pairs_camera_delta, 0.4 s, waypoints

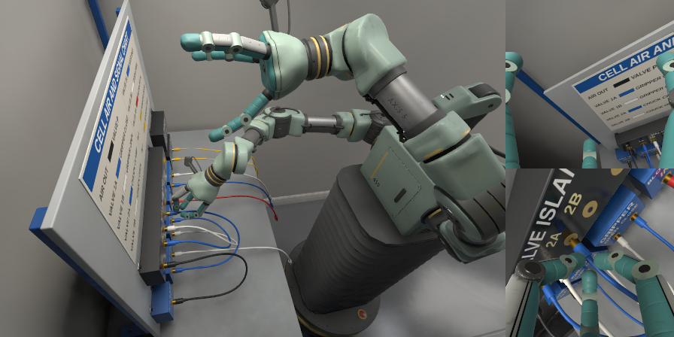R -209 120 761, -68 62 40, 68 31 66, 12, tips 0 -14 146, 12 7 146, -12 7 146. L -71 -128 375, -97 22 -7, -21 -73 65, 142, tips 0 82 147, 71 -41 147, -71 -41 147. Base. Camera 1732, 8 -67 -74

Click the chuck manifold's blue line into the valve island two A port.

R: position x=-1 y=+3 z=+3 rotation rx=-3.4 ry=-10.2 rz=+10.8 grip=+6 thumb thumb_x=+0 thumb_y=-3 thumb_z=+0 index index_x=+3 index_y=+2 index_z=+1 middle middle_x=-2 middle_y=+2 middle_z=+1 | L: position x=+2 y=-1 z=+0 rotation rx=-0.1 ry=-0.1 rz=+0.1 | base forward=+0 left=+0 turn_left=+0.0
